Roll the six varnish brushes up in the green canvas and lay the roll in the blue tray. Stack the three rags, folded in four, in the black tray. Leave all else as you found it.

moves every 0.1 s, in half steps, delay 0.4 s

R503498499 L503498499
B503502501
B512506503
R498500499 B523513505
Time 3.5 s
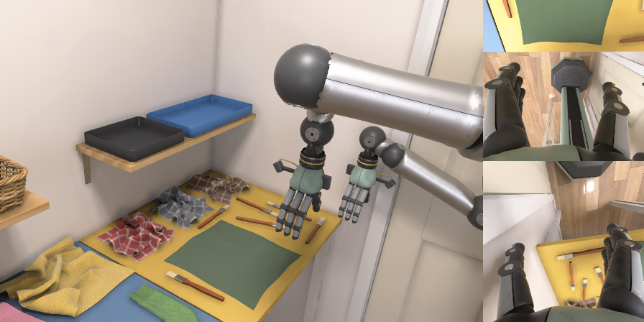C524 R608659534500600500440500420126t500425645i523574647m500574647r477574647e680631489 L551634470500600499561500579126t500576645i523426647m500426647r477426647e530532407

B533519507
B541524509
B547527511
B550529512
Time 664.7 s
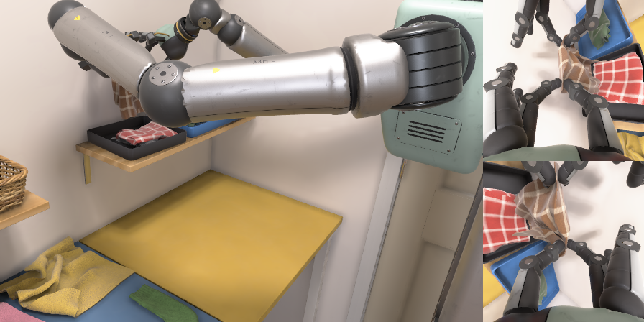C524 R443559533433564538449423539000t500493645i523589640m500511648r477577645e560564524 L429559514507541591551577461000t500508646i523422645m500490648r477423645e481541401

R511494497 L514496496
R523492492 L524492490
R538488484 L537488481
R551486477 L552484475
R557484474 L558482472
R560484473 L561482471
R563488475 L564488473e510522456
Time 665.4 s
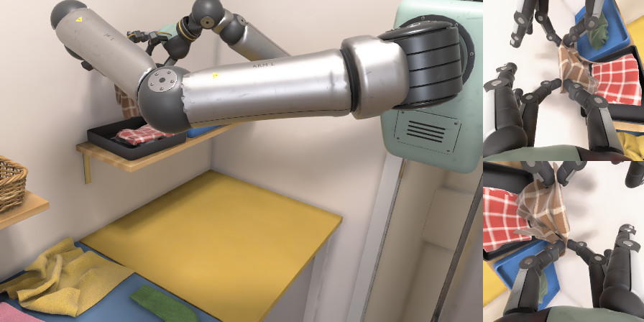C524 R447558531433564538449423539000t500493645i523589640m500511648r477577645e562567524 L433558512507541591551576461000t500508646i523422645m500490648r477423645e481544396

R565496476 L567496477e512522456
R570506478 L570504478e515526458
R571514481 L572512479
R575518483 L576518481
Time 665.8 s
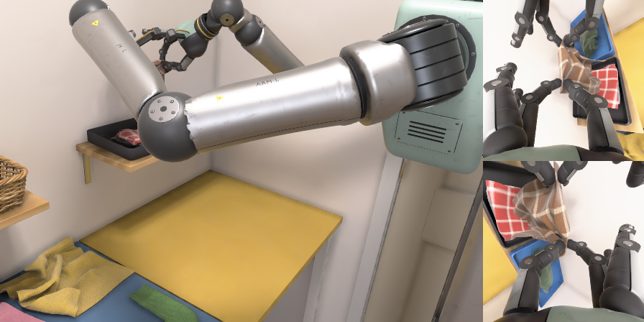C524 R459555525433564538449423539000t500493645i523589640m500511648r477577645e566573522 L446555506507541591551577461000t500508646i523422645m500490648r477423645e484550385

R575520483 L575520483
R575524483e543534509 L575524483
R569528485499500497500 L571526486
R566542487498500495500 L567540488497500496500
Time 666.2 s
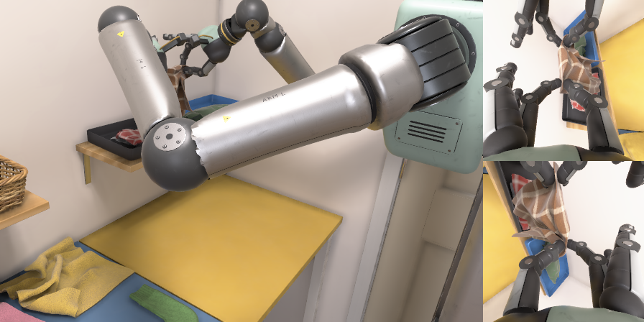C524 R474557520433564538449423539000t500493645i523589640m500511648r477577645e574582522 L461557501507541591551577461000t500508646i523422645m500490648r477423645e488557376

R558552492497502494500 L561552492495500493500
R554564497495502493500 L555564495493500492500
R551572498494502490500 L551570498493500492500
R549574497492500489500 L551574498493500492500
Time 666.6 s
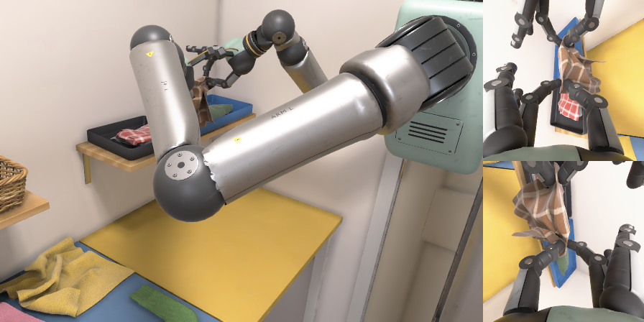C524 R490564516434565537448424539000t500493645i523589640m500511648r477577645e585590523 L476564498507542591552576461000t500508646i523422645m500490648r477423645e493563368

R549572497492500489500 L551574498493500492500
R551574498492502489500 L552574496491500491500
R549570497492502489500 L549570497491500491500
R547568498493500487500 L547568498490498490500
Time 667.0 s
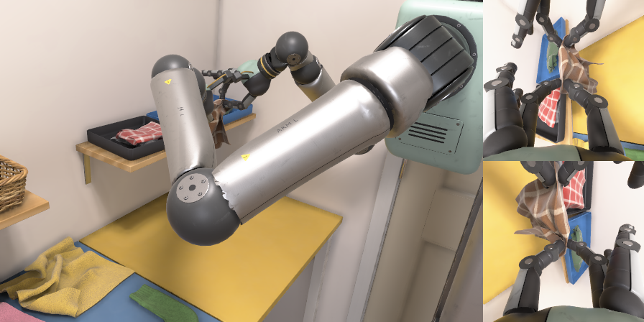C524 R499577516438570535444429543000t500493645i523589640m500511648r477577645e594596523 L486577497509546589556571458000t500508646i523422645m500490648r477423645e496568366

R545566497491500486500 L547568498489500487500e512516504
R544566498488500485500 L545566497487500486500e510514507
R544564498486500484500 L542564497486500484500
R543564496488500485500 L542562497486500484500
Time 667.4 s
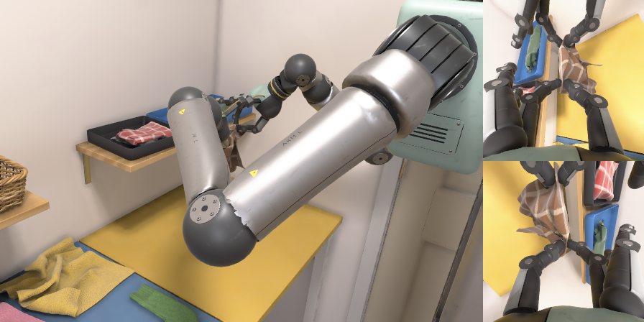C524 R511596515445578531438438547000t500493645i523589640m500511648r477577645e612603521 L497596496513551585562563453000t500508646i523422645m500490648r477423645e503575364

R543564496488500485500 L543564496487500486500
R544564498489500483500 L545564497487498486500
R542562497488500485500 L542560497488498485500
R539560496488500485500 L539560496488500485500
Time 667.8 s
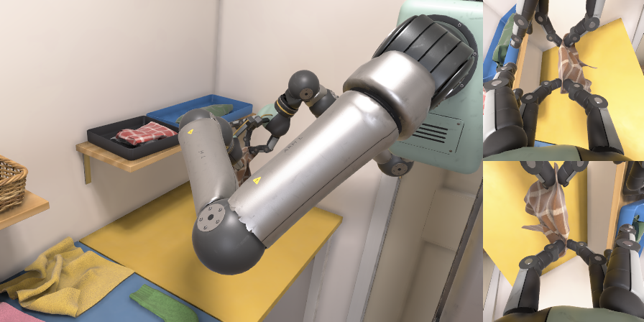C524 R520610514455586523431450552000t500493645i523589640m500511648r477577645e622607511 L507610496519557580569550448000t500508646i523422645m500491648r477423645e506579365

R537556495488500485500 L536556496487500486500
R532552495490502485500 L532552495487500486500
R528550494490502485500 L531550494488500485500
R526546493490500485500 L529548493490500485500
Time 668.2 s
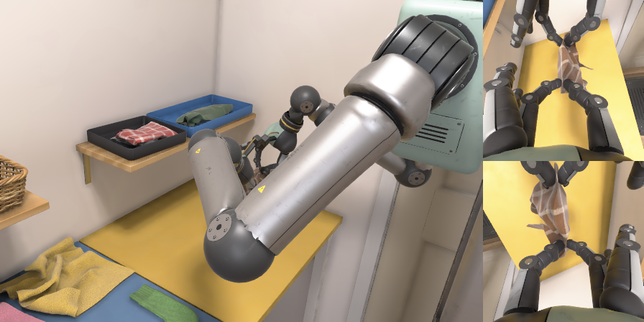C524 R529625513466593515426464556000t500493645i523589640m500511648r477577645e630610501 L516625495526562574574536444000t500508646i523422645m500491648r477423645e509584368

R527546492490500485500 L526546493490500488500
R526544493489500487500 L524544493490500488500
R523540494490500488500 L522540493490500488500
R516530495493500492500 L518528496493500492500
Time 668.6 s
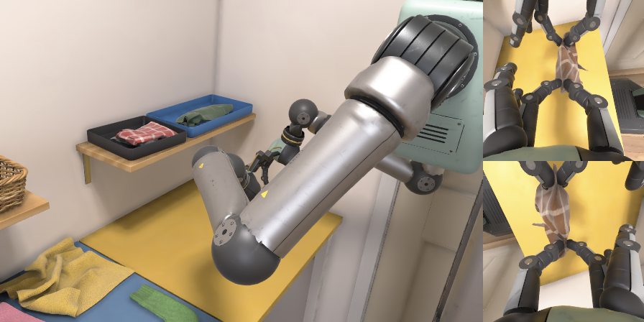C524 R535636512477597507423477559000t500493646i523589640m500511648r477577645e633610493 L522636493533565569578523441000t500508646i523422645m500491648r477423645e512587371

R511518497497500494500 L513518498494500494500
R507506499 L507508499
R504500500
hold
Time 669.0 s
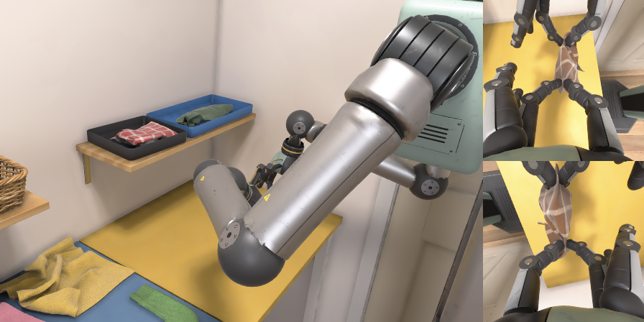C524 R540645510485599500421488560000t500493646i523589640m500511648r477577645e633610487 L527645492538566565579512440000t500508646i523422645m500491648r477423645e514590373

hold
hold
hold
R500498500 L498500499
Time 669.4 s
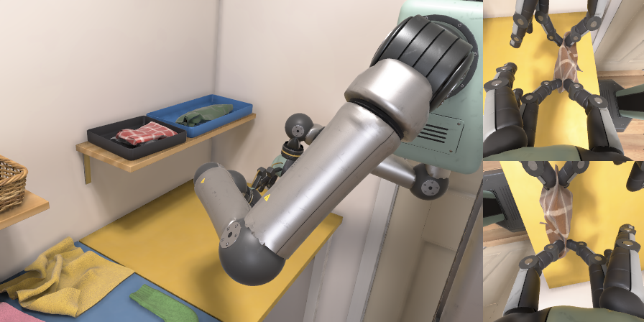C524 R541646510487599500421490560000t500493645i523589640m500511648r477577645e633610487 L527646492539567563579511440000t500508646i523422645m500491648r477423645e514590374

hold
R501500498 L500498500
hold
hold
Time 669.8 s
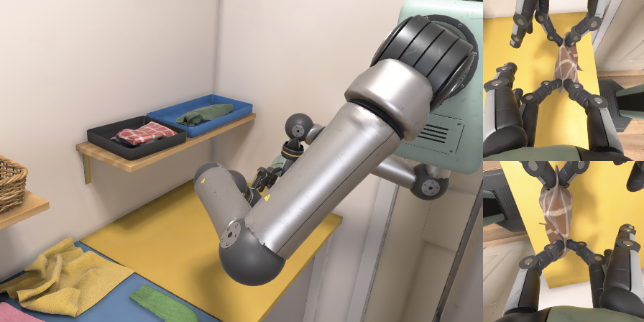C524 R540646510487599500421490560000t500493645i523589640m500511648r477577645e633610487 L527646492539567563579511440000t500508646i523422645m500491648r477423645e514590374

hold
hold
hold
hold
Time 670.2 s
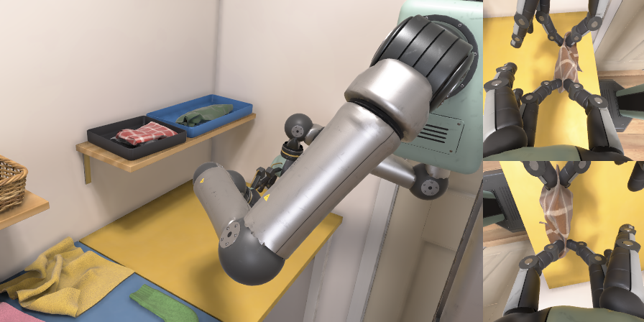C524 R540646510487599500421490560000t500493645i523589640m500511648r477577645e633610487 L527646492539567563579511440000t500508646i523422645m500491648r477423645e514590374

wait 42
R502502501 L503504499
R502508501498500499500 L502510501499500497500
R500518500496500498500 L502518501
R500524500496500498500 L499524502497500496500
R499528502497500496500 L499530502
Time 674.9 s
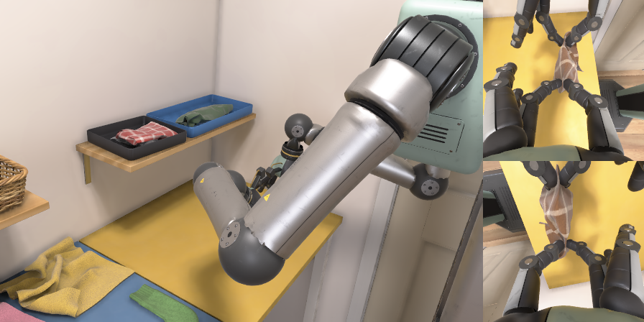C524 R540646510487599500421490560000t500493645i523589640m500511648r477577645e633610487 L527646492539567564579511440000t500508646i523422645m500491648r477423645e514590374

R498530504497500496500 L498530504497500496500
R494530508497500496500 L494528506496500495500
R488526510497500496500 L488524510
R485522512 L485524512496500498500
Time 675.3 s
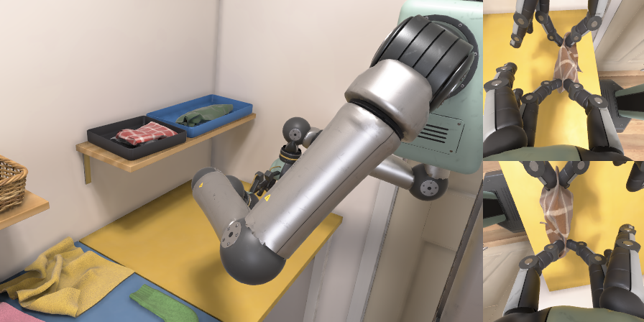C524 R540650510488599498421492560000t500493645i523589640m500511648r477577645e632610486 L527650492541566563580508440000t500508646i523422645m500491648r477423645e514591376

R483522516498500499500 L484524514
R483520516496500498500 L480520517498500499500
R480520517 L480520517499500497500
R477518517499500497500 L479518518499500497500
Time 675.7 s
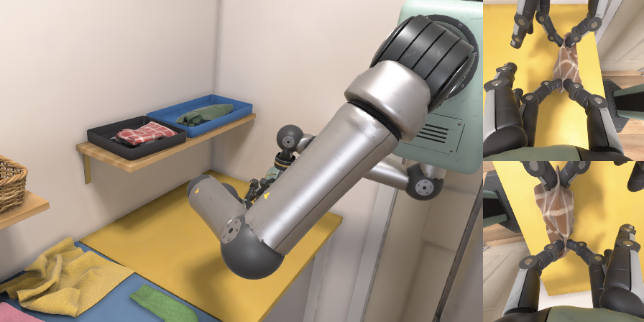C524 R538657512492600496421496561000t500493645i523589640m500511648r477577645e627610487 L524657494543567561580504440000t500508646i523422645m500491648r477423645e514592382

R478518520 L477518517498500499500
R478518520 L475518521
R476518519 L475518521498500499500
R476518519498500499500 L476518519
